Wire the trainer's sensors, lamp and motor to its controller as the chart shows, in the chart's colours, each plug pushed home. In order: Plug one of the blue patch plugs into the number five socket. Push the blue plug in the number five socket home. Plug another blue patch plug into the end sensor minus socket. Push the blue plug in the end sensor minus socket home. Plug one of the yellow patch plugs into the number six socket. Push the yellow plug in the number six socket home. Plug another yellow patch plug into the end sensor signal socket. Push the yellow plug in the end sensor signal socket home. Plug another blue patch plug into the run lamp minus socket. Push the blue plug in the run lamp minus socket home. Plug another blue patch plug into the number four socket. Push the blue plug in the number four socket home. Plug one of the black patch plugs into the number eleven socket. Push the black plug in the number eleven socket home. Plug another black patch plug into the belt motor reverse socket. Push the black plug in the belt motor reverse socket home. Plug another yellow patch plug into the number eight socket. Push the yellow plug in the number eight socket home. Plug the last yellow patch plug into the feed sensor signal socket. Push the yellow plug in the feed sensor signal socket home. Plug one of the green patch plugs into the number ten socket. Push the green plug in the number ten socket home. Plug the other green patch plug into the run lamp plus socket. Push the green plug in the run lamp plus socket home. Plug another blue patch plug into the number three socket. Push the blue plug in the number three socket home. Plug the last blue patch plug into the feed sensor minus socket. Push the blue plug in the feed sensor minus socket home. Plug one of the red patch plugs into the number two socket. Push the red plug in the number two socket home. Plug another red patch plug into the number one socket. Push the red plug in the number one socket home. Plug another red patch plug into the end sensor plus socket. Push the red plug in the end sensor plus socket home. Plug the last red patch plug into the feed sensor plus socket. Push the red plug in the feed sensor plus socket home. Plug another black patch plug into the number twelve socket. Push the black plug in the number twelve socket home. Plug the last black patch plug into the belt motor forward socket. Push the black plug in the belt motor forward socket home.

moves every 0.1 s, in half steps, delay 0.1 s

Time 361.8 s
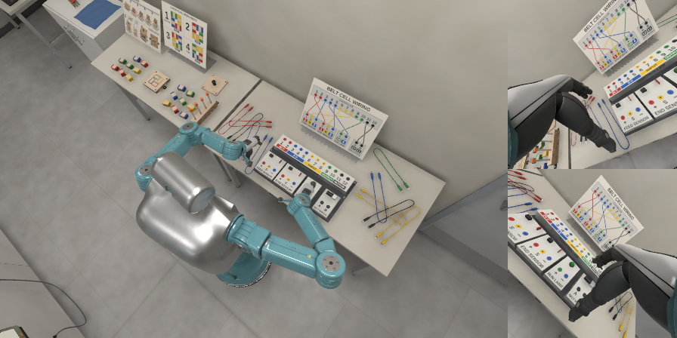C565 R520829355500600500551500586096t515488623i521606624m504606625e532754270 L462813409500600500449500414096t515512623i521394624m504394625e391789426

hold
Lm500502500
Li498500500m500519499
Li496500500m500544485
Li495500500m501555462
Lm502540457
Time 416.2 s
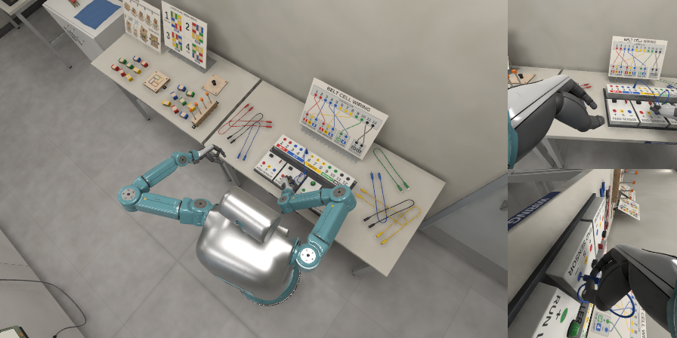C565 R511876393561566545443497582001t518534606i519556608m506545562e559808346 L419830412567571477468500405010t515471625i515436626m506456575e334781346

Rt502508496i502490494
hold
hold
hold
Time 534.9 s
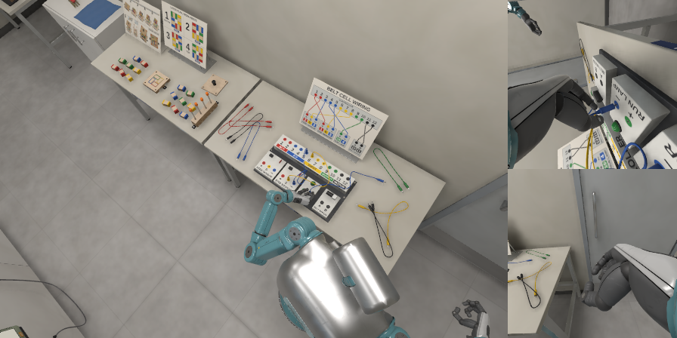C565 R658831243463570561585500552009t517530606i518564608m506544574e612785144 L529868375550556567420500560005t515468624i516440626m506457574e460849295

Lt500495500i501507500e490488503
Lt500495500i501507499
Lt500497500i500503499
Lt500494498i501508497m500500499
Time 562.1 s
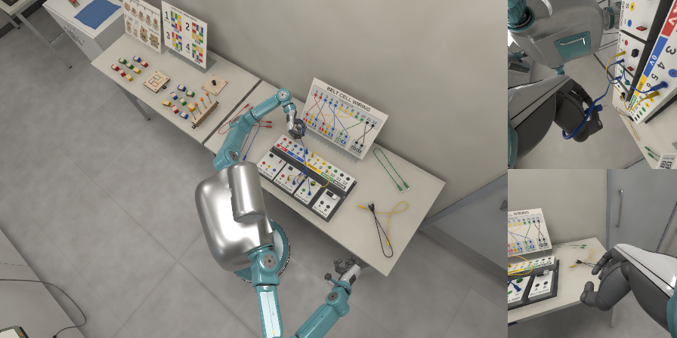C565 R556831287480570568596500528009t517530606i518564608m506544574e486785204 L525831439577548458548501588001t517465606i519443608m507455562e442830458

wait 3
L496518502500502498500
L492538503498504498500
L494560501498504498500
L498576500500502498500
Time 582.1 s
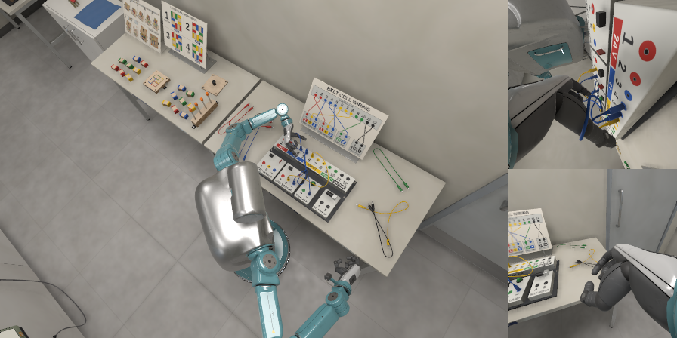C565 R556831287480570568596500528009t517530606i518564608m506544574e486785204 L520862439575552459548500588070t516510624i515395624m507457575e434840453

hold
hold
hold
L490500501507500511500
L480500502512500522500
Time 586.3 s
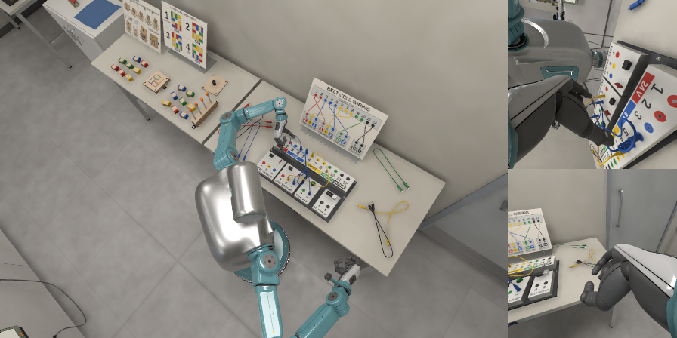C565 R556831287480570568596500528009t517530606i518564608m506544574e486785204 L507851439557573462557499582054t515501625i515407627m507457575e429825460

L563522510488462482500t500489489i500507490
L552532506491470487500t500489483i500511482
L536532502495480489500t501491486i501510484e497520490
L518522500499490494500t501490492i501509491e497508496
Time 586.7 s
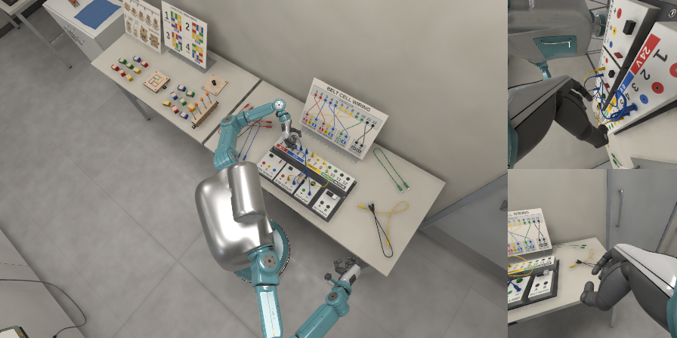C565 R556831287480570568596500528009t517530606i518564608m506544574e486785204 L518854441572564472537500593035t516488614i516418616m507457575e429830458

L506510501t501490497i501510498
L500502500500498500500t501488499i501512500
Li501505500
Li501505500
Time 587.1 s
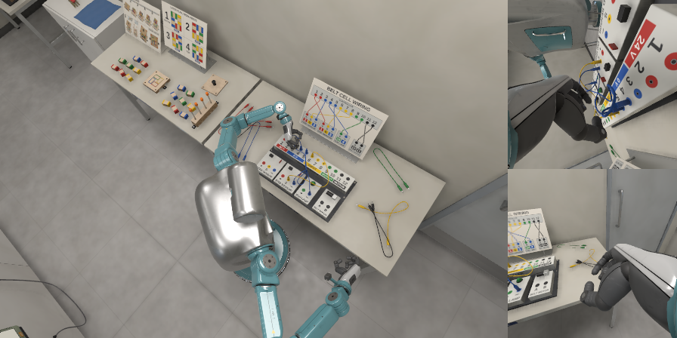C565 R556831287480570568596500528009t517530606i518564608m506544574e486785204 L521857441575562475532500595014t517474606i517433608m507457575e429831458

Lt499505500i500503499m500500499
Lt499506500i500502500
Lt500499500
Lt501497500
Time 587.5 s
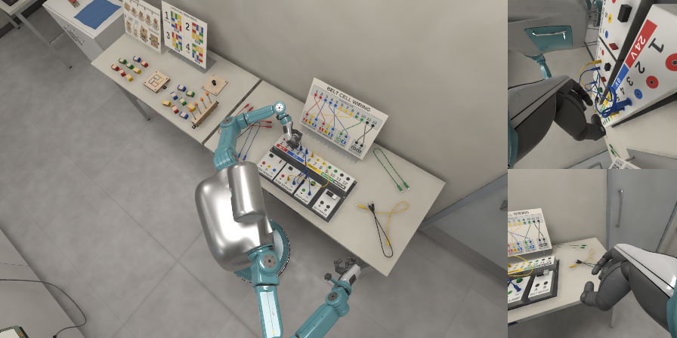C565 R556831287480570568596500528009t517530606i518564608m506544574e486785204 L521857441575562475532500595014t517475606i518436607m507457574e428831458

Lt501496500
L502504500t500499499i500503499
L504516498t500498500i500502500m500500501
L508530497t500498499i500503499m499500500
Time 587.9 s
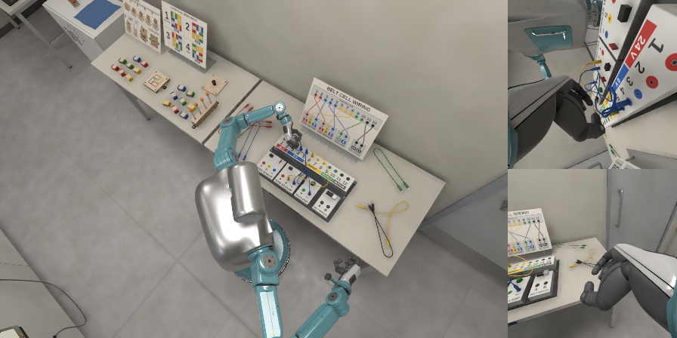C565 R556831287480570568596500528009t517530606i518564608m506544574e486785204 L521857441575562475532500595010t517471606i518437607m507457574e429832457

L511536495t501492498i501507497m500500498
L511536495t500499500i500501500m500499500
L509536495t501495499i501504499m500500499
L509532495t500502502i499496502m500500502
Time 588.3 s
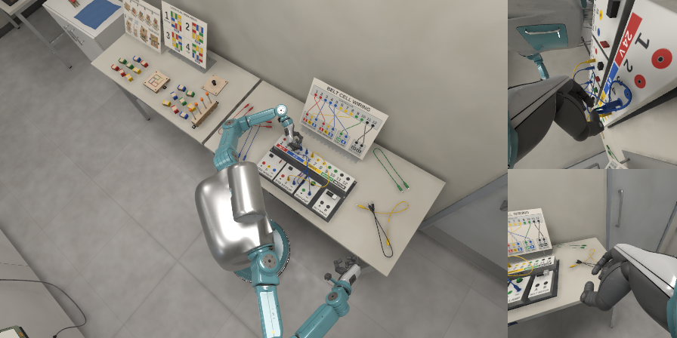C565 R556831287480570568596500528009t517530606i518564608m506544574e486785204 L523864441575562475532500595005t517468605i518441606m506456573e431835455

L506520497m500500501
hold
Lt501501501
L498502498
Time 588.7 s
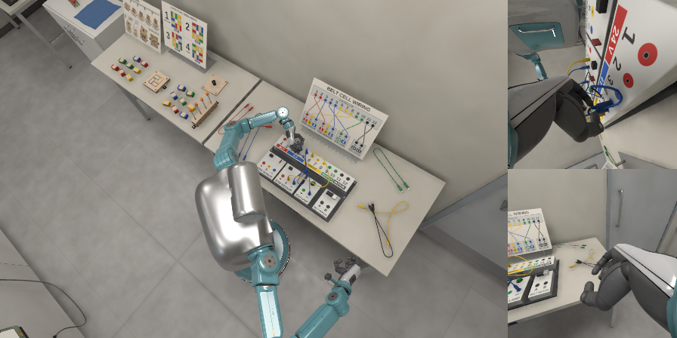C565 R556831287480570568596500528009t517530606i518564608m506544574e486785204 L524868440575562475532500595007t517469607i518438608m506457574e432837455

hold
Lt501496500i501504500
Lt501494499i501505500
L500502498i500505500
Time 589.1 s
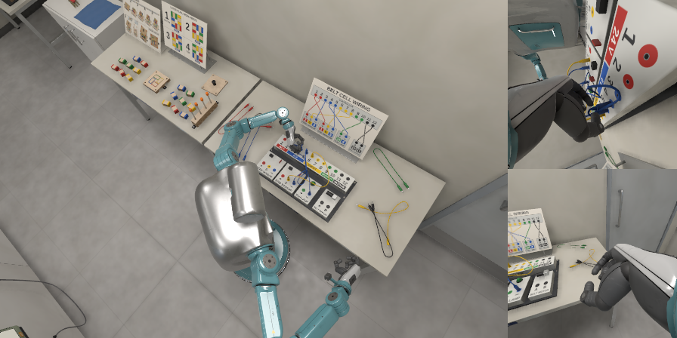C565 R556831287480570568596500528009t517530606i518564608m506544574e486785204 L524868440575562475532500595006t517469607i518439608m506457574e432837455

Lt500496499i500505500
L498502498498498500500t500502499i500503500
Lt501498498i501503498
L500500500500500500500t502492496i502507496m500500497
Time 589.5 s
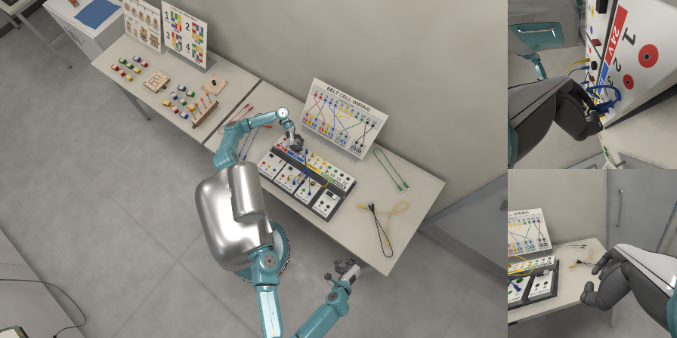C565 R556831287480570568596500528009t517530606i518564608m506544574e486785204 L524868440575561475531501595003t516468607i518444608m506457574e431837454

Lt502488494i502510494
Lt502489495m500500497
L500502502m500500497
L500506502t502493498i501505498m500500497
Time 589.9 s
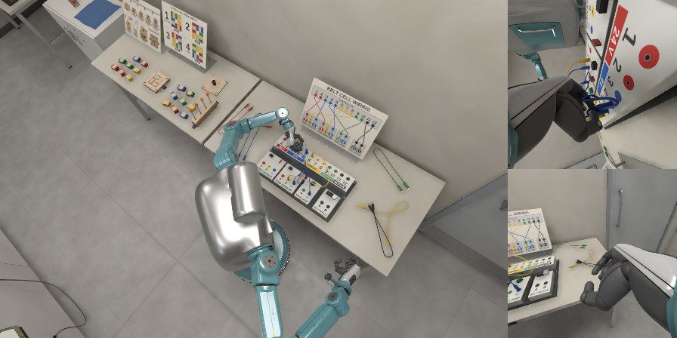C565 R556831287480570568596500528009t517530606i518564608m506544574e486785204 L524868440575562475532500595000t516465605i519446606m507457571e432837454

L500510502t502495498i501503499m500500497
L500512500t502494498i501505499m500500497
Lt503493497i501506498m500500497
Lt503491496i501507497m500500497
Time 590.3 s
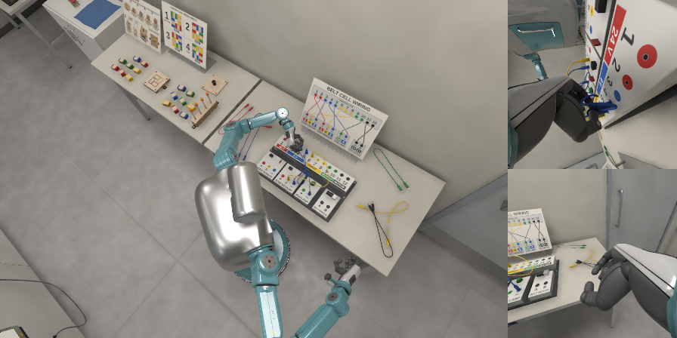C565 R556831287480570568596500528009t517530606i518564608m506544574e486785204 L524868440575561475532500595000t516465606i520446607m507456567e432837454

Lt503490495i501508496m500500497
Lt503489494i501509495m500499498
hold
Lm500499499
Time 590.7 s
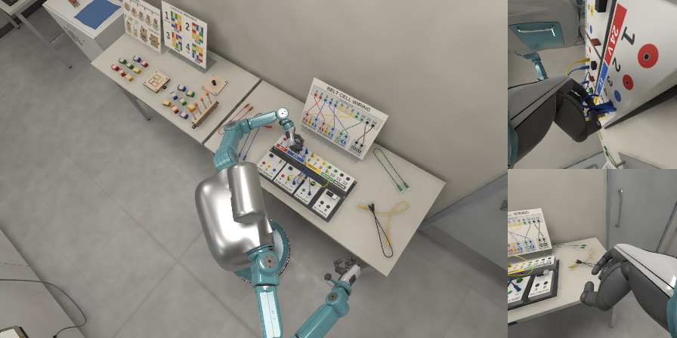C565 R556831287480570568596500528009t517530606i518564608m506544574e486785204 L524868439575561475532501595000t517465606i523447607m507456563e432837454

L497514506
Li497508496
L495512505t503490495i497507496
L496506503t503495498i497501499m500501504
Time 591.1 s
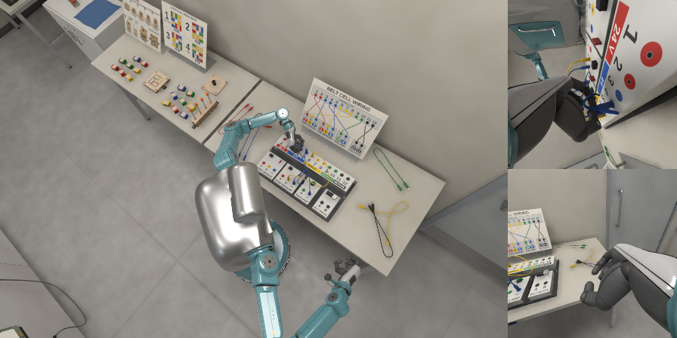C565 R556831287480570568596500528009t517530606i518564608m506544574e486785204 L524868440575561475531501595000t515464606i521448606m507455563e432837454

L498500500500498500500t503502500i498494501m500501506
Lt502505501i498490502m500501510
Lt502505501i498490501
Lt502504501i499495501m500500505
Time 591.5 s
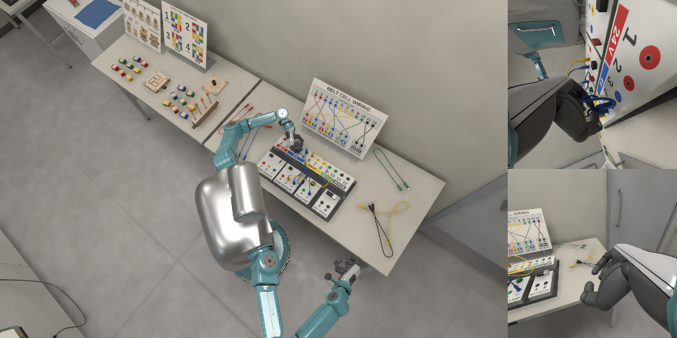C565 R556831287480570568596500528009t517530606i518564608m506544574e486785204 L524868440575561475531501595005t517468607i518439608m507457572e431837454

L500496502t502503500
L500488504
L500486504t501500500
L500496502t499499500
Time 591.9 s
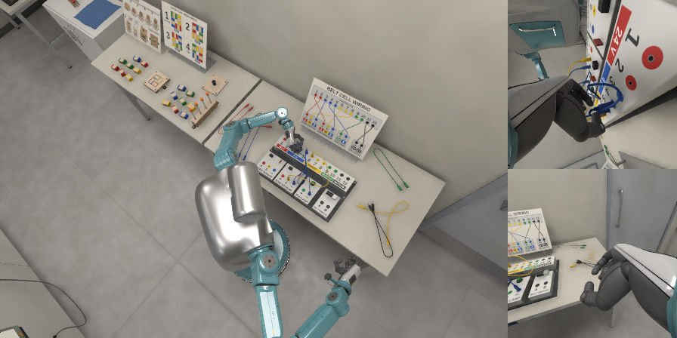C565 R556831287480570568596500528009t517530606i518564608m506544574e486785204 L524867440575561475531501595009t519471607i518437608m507457574e431837455

L500504500t499498500
L500506500500502500500
hold
hold
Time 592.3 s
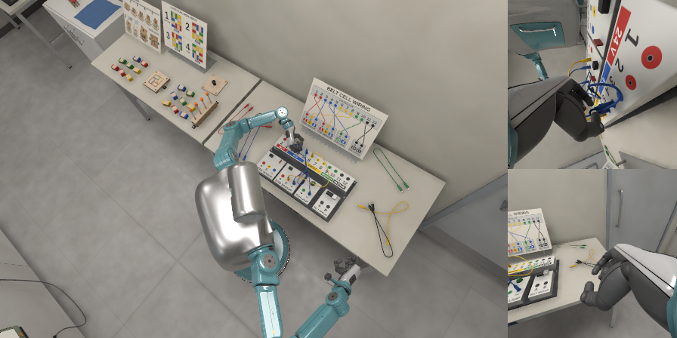C565 R556831287480570568596500528009t517530606i518564608m506544574e486785204 L524867440575561475531501595007t518469607i518437608m507457574e431837455

L502498500t500498500i500503500
L502496500t500496500i501505500
L502498500502500500500i501506500
Lt500497500i501506500
Lt500497500i501506500
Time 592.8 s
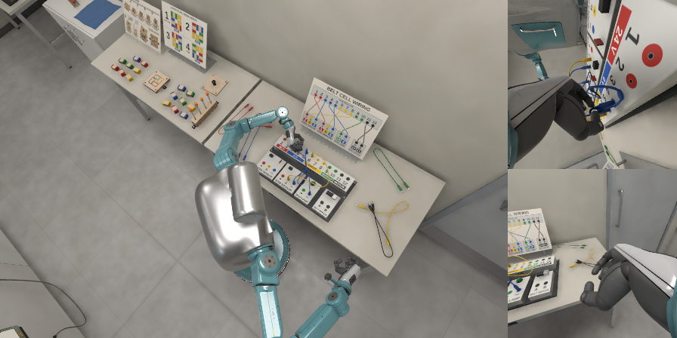C565 R556831287480570568596500528009t517530606i518564608m506544574e486785204 L524867440575562475531500595002t518466607i519442608m507457574e432837455

Lt500497499i501505499
Lt500497499i500501499
Lt500496499
L500502502t500496499
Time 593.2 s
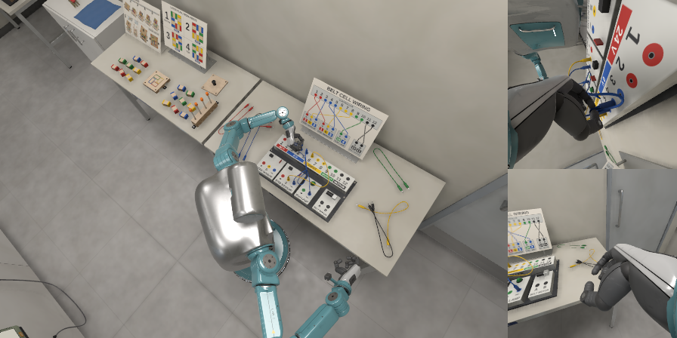C565 R556831287480570568596500528009t517530606i518564608m506544574e486785204 L524867440575562475531500595000t518464607i519446608m507457574e432836455

L502504500t500495499
L502508500t500495499
L500510500t500495499
Lt501496497i501504498m500500499
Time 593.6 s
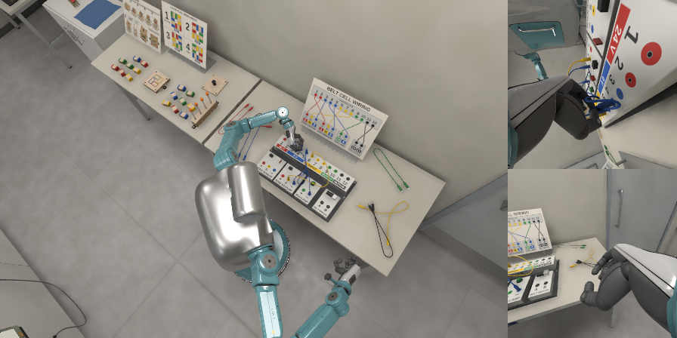C565 R556831287480570568596500528009t517530606i518564608m506544574e486785204 L524867440575561475531500595000t517461607i519445608m507456574e432837454

Lt501493495i501508496m500500497
L500508500t502489493i502511494
Lm500500497
Lt502490494m500500497
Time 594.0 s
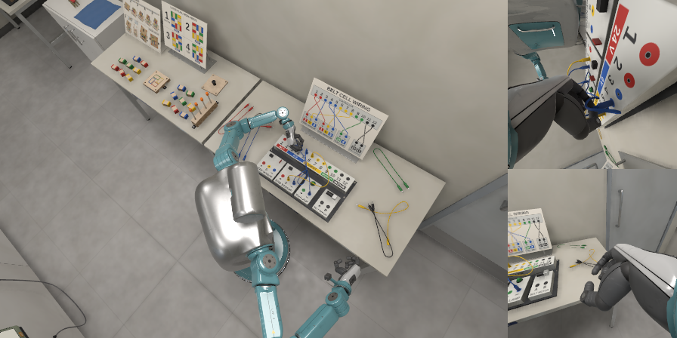C565 R556831287480570568596500528009t517530606i518564608m506544574e486785204 L524867440575561475531500595000t517460606i519445607m507456572e432837454

Lm500500497
L500512502m500500497
L500516502m500500497
L500518502m500500497
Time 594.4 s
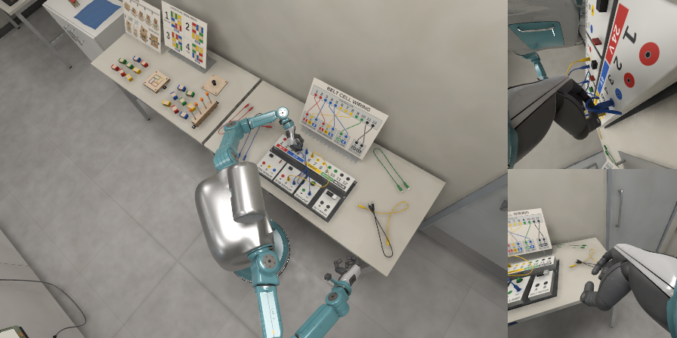C565 R556831287480570568596500528009t517530606i518564608m506544574e486785204 L524868440575561475531500595000t517460606i519445607m507456568e432837454

L500518502m500500497
Lm500500497
L498518502m500499498
hold
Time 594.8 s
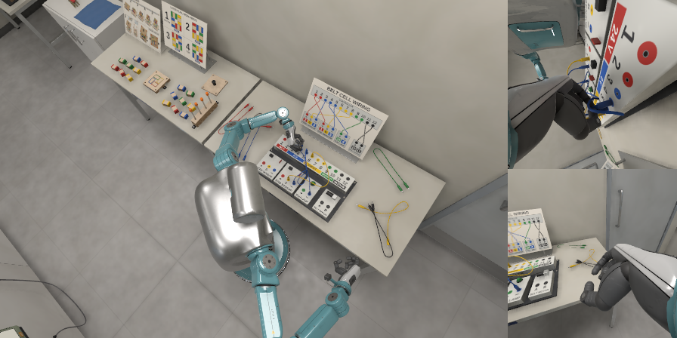C565 R556831287480570568596500528009t517530606i518564608m506544574e486785204 L525868441575561475531500595000t517460605i519445606m507455563e432837454

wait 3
L498522502
L498524502
L500524502
hold
L498522504
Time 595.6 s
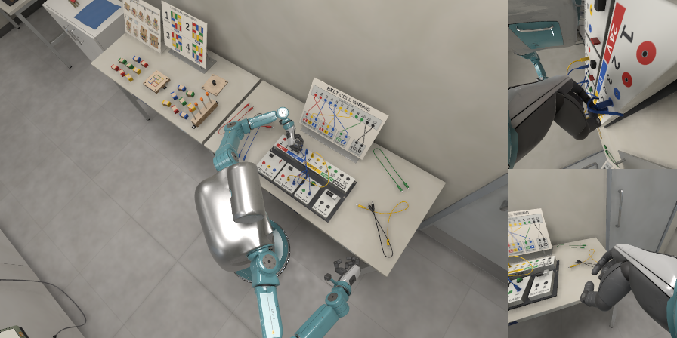C565 R556831287480570568596500528009t517530606i518564608m506544574e486785204 L525868441575561475531500595000t517460605i519445606m507455563e433837454

L494522501
L496522500
L498522498
L498522500
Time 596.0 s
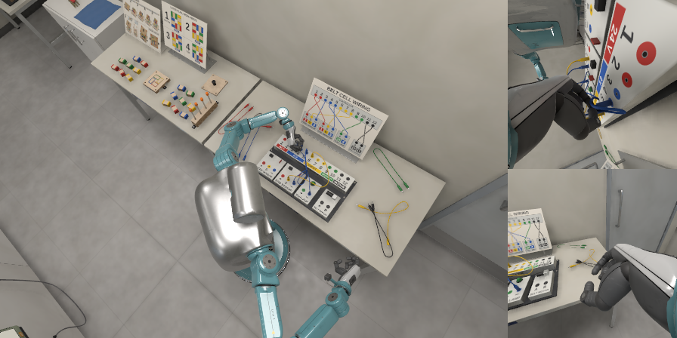C565 R556831287480570568596500528009t517530606i518564608m506544574e486785204 L525868440575561476531500595000t517460605i519445606m507455563e432837454

L498522502
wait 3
L500512500500500500500t502492496i502508497
L500502500t501499500i500501500m500501504
L500498500t501508502i499493501m499500506
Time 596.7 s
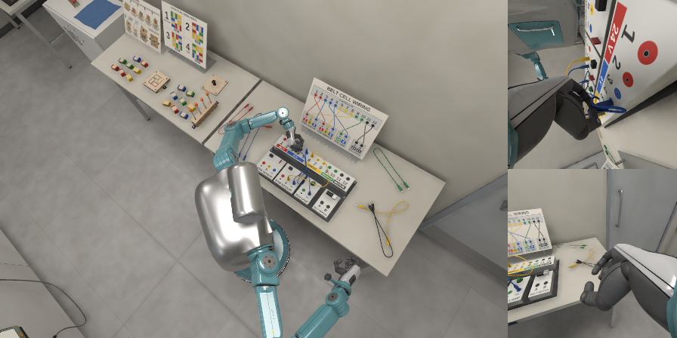C565 R556831287480570568596500528009t517530606i518564608m506544574e486785204 L525867440575561476531500595000t518461605i520445606m507456564e432837454

L498494502t500511501i497490501m499502508
L494482501t500511501i498490501m500501507e491486509
L490470503i499495501m500500502
L485460504t500501500m500500502
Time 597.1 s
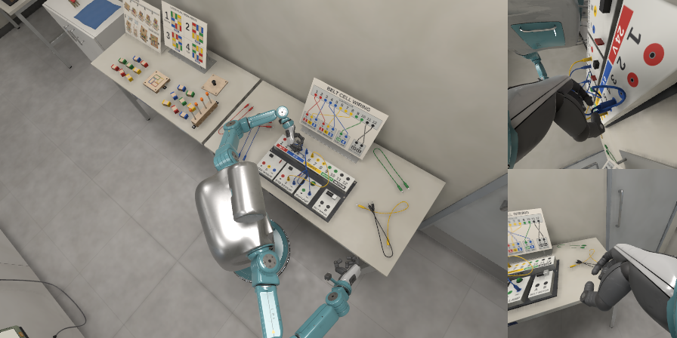C565 R556831287480570568596500528009t517530606i518564608m506544574e486785204 L524865441575561476531500595010t518471607i518435608m506457573e431836455

L485458504m500499502
L492472503
L498490502
hold
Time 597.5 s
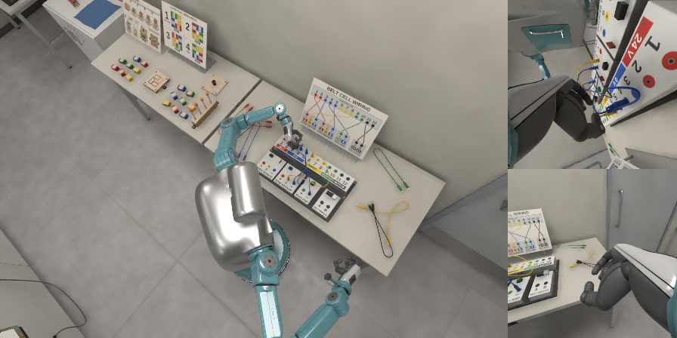C565 R556831287480570568596500528009t517530606i518564608m506544574e486785204 L522858441575561476531500595011t518471606i518434608m506456574e429832457

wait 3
Rt501497504i499504506
Rt501488513i498517515
Rt500472517i496531516
Rt498464512i499534508
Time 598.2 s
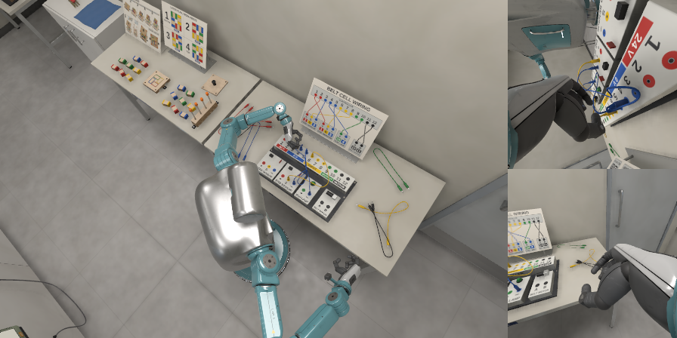C565 R556831287480570568596500528032t518517620i515583623m506544575e486785204 L522858441575561475531500595011t518471606i518434608m506456574e429832457

Rt500473504
Rt498486499i501510498
Rt498494498
Rt498497499
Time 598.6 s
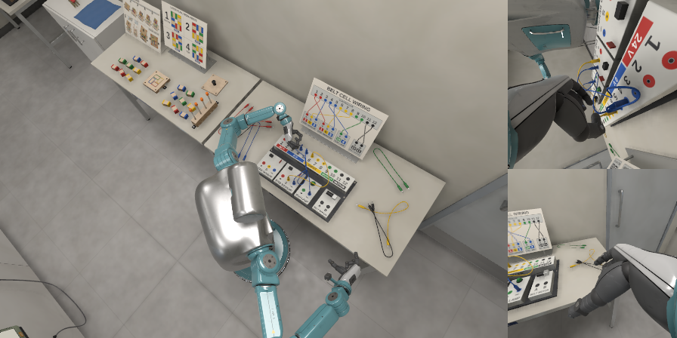C565 R556831287480570568596500528069t517490624i515605624m506544575e486785204 L522858441575561475531500595011t518471606i518434608m506456574e429832457

hold
hold
R516496516498498498500t500506502i500494502 L481484506t500499500i500502500
R532496536495496495500t500513502i500486502 L464466512500498502500t500498499i500503499m500500499
R550514554493494493500t500516501i500483501 L465456510497488512500t500499500i500501500m500501500
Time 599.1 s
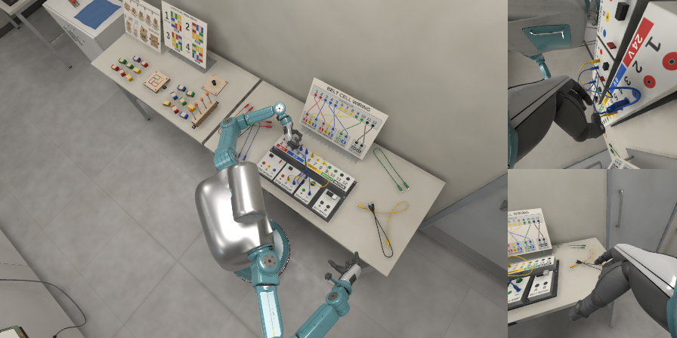C565 R557831288480571568596499529070t515489623i515605624m506544575e487785204 L520857442575561475531500595011t518471606i518435608m506456574e427831458

R561534564491492491500i500487500 L476452501491478523500
R570552571489492489500t499509499i500489500 L483452494486470533500
R574564575489492489500t500510500i500488500 L485456490486464537500e474444515
R573566579489492489500t500514500i500488500 L485460488484460536500m500499500e472436515
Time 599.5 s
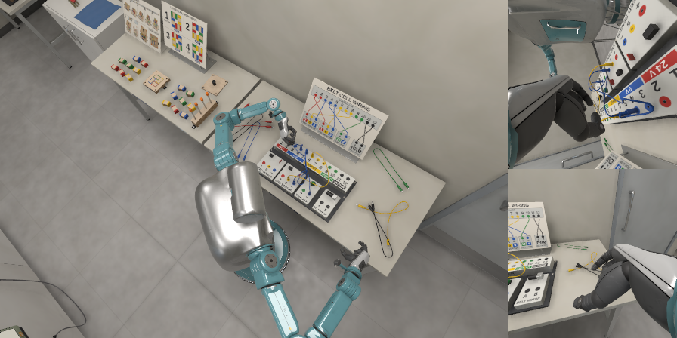C565 R571839303481577561594495535042t515507624i515584625m506544575e512800212 L513846442567573484513510599009t518470606i518436608m506457574e419819461

R573566581487494490500t500512500i500488500 L485464488484458536500
R575564583485496492500t500510500i500488500e587566583 L485470490482458536500
R574560585485496494500t500509500i500488500 L487474492482458534500e479446504
R572558587486496496500t500509500i500495500 L489480493482460530500e482472500
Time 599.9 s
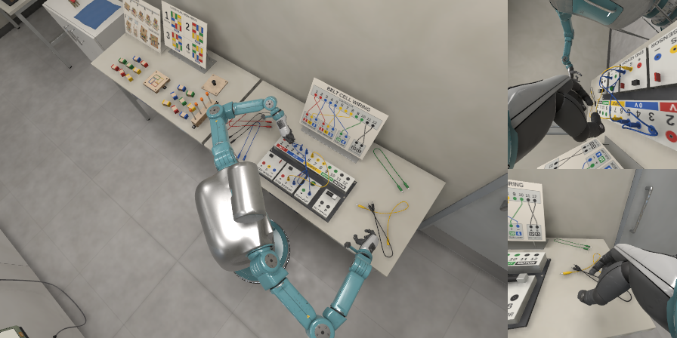C565 R586852320483583553591493540020t515521624i515568626m506544575e531814229 L510840440549587492478521595009t518470606i518436608m506456574e414806463

R570560589486498498500t500510500i500494500 L489484493481462526500
R570560589486500498500t500504499i501493499m500500499 L489484495479460526500
R566560588486500498500t500501500i500498500m500500499 L488484497479458528500
R555562579488500501500t500501500i500499500 L489486495477456527500
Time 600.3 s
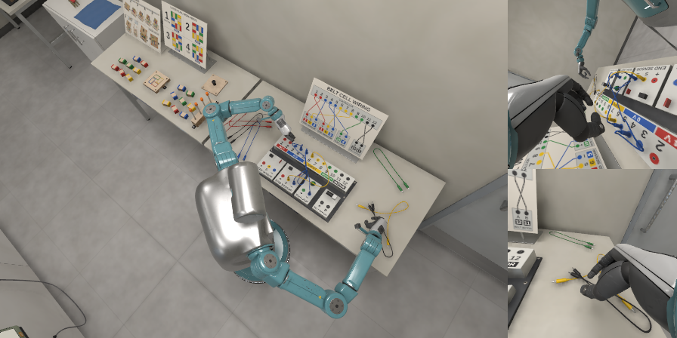C565 R601865339482587545591497542007t515530624i516560625m506544574e543823253 L507836439533594491447526581009t518470606i518436608m506456574e411807462

R542560567490498501500t501510497i501491497m500500499 L489488495475454525500
R528552550492498497500t500501500i500501500m500500501 L488488497473454523500
R516542532494500497500t500503499i500497499m500500501 L488488499471454523500
R506526515496500498500t500508498i501492498m500500498 L490490499469454523500
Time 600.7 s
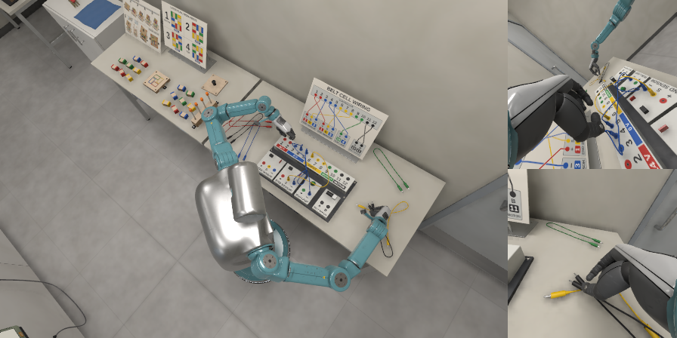C565 R608875351480590540590500544000t516535623i516555624m506544574e545825269 L504834438522596483423527557009t518470606i518436608m506456574e408812460

Rt500499500i500501500m500499500 L492492499469454521500
R502500500t500497502i499507502m500500501 L492494499468454518500
L490496501468456516500e478518485
Ri499504501 L490496503466456516500e478520483
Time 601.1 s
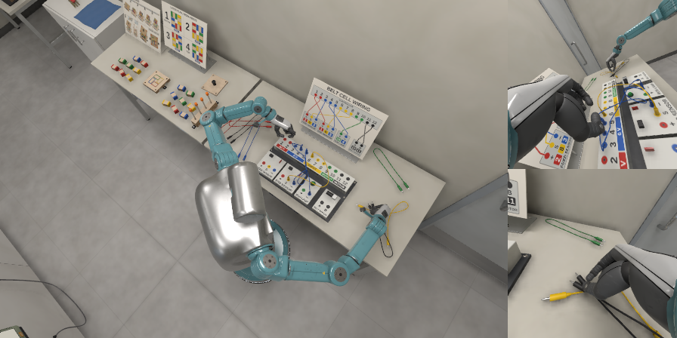C565 R609879352481591538590500544002t515534624i516559625m506544574e545826272 L502832437516593465404523517009t518470606i518436608m506456574e404818457

L490496503464456514500e478528479
L492498503462458512500e478528479
L492500503462458512500
L492500503467462510500
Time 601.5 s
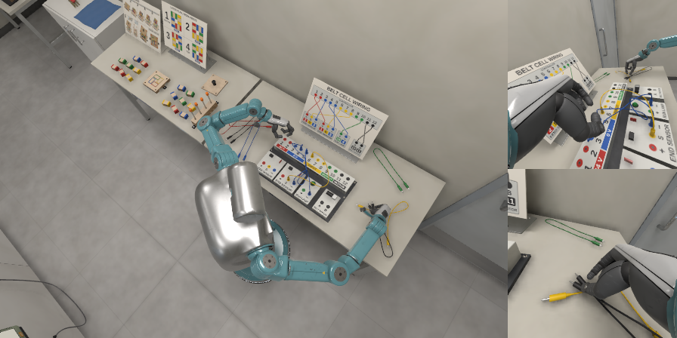C565 R609879353481591538590500544004t515533625i516560625m506544575e545826272 L500831437521583448403513482009t518470606i518436608m506456574e399823453

L490500503471468509500
L492500501475474507500
L496498502481482506500
L498498500492490503500
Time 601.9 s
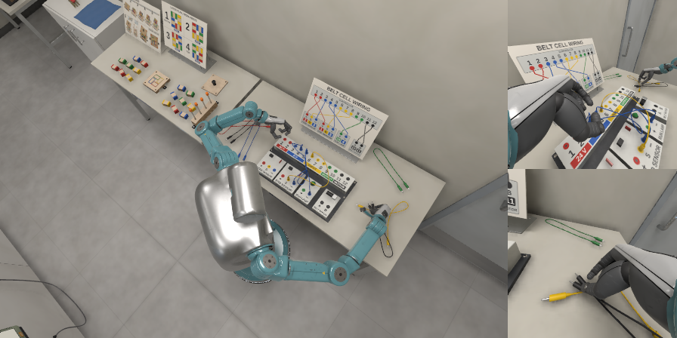C565 R609879353481591538590500544004t515533625i516560625m506544575e545826272 L499830437530572437409502459009t518470606i518436608m506456574e396827449

hold
hold
hold
R487510523500508500500
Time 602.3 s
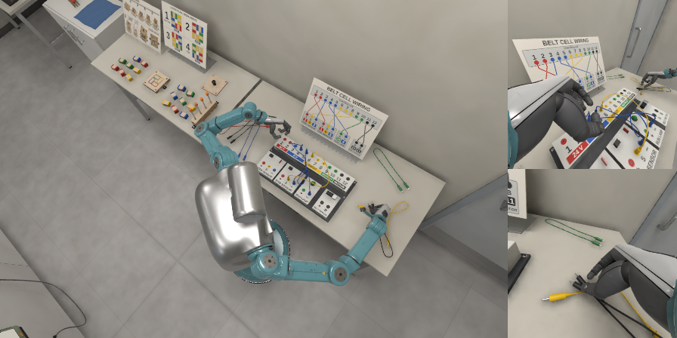C565 R609879352481591538590500544004t515533625i516560625m506544575e545826272 L498830437531571437410500456009t518470606i518436608m506456574e396827449

R477520542500514500500
R477528544500512500500e497508522
R487528529
R492526513500504500500
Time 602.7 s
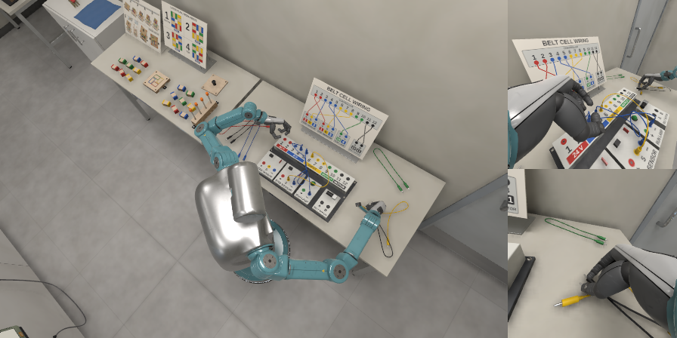C565 R605883360484591539593500537004t515533625i516560625m506544575e545828276 L498830437531571437410500456009t518470606i518436608m506456574e396827449

R498524504
R500516502
R500510500
hold
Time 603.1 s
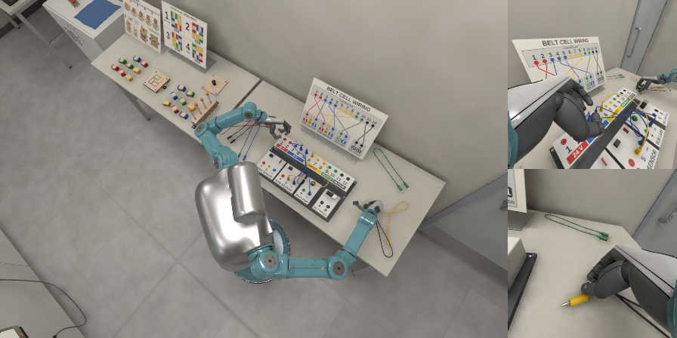C565 R605887361485591540593500536004t515533625i516560625m506544575e544830277 L498830437531571437410500456009t518470606i518436608m506456574e396827449

hold
Rt499505500i500496500
Rt499506500
Rt500507499i501495500
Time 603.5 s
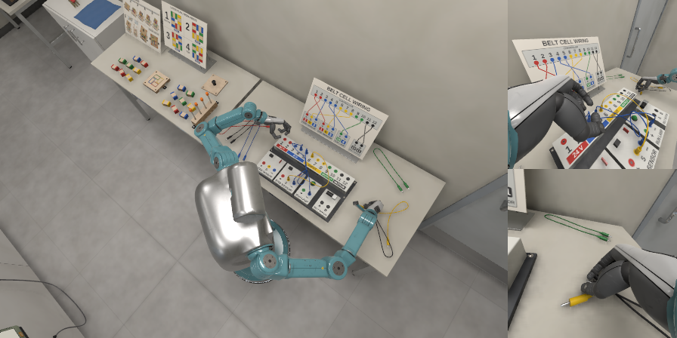C565 R604887361485590540593500536003t516533625i516560625m506544575e544830277 L498830437531571437410500456009t518470606i518436608m506456574e396827449

Rt500508499i501495500
Rt499507499i501495500
Rt499502499
Rt499506498i501494498m500500498
